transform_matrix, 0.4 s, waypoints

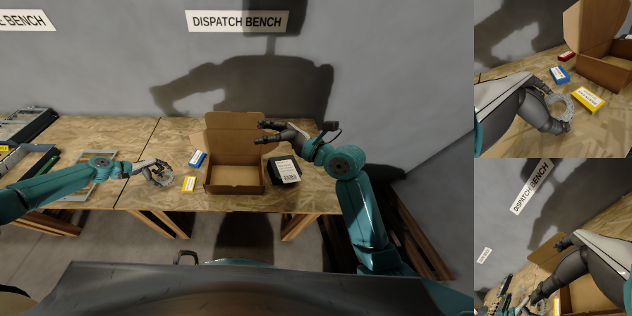R 451 -50 331, 13 99 -10, 95 -15 -27, 96, tips 15 -12 123, 21 106 124, 4 106 125. L 451 332 55, -13 -53 -84, -97 24 0, 44, tips 15 -6 124, 15 -86 126, 6 -44 65. Base. Head 2 51. Camera 98 3 644, 63 3 -78, 4 -100 0
right matrix: 0.279 0.951 0.132 0.451 0.061 -0.155 0.986 -0.050 0.958 -0.267 -0.101 0.331; gripper: 0.096; thumb: 0.015 -0.012 0.123; index: 0.021 0.106 0.124; middle: 0.004 0.106 0.125
left matrix: -0.203 -0.971 -0.129 0.451 -0.815 0.240 -0.528 0.332 0.543 -0.002 -0.840 0.055; gripper: 0.044; thumb: 0.015 -0.006 0.124; index: 0.015 -0.086 0.126; middle: 0.006 -0.044 0.065
base: 0.000 0.000 0.000
head: 0.041 0.895

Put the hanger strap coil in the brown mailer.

left matrix: -0.203 -0.971 -0.129 0.455 -0.814 0.241 -0.529 0.307 0.544 -0.003 -0.839 0.073; gripper: 0.029; thumb: 0.016 -0.023 0.124; index: 0.016 -0.069 0.124; middle: 0.006 -0.045 0.062
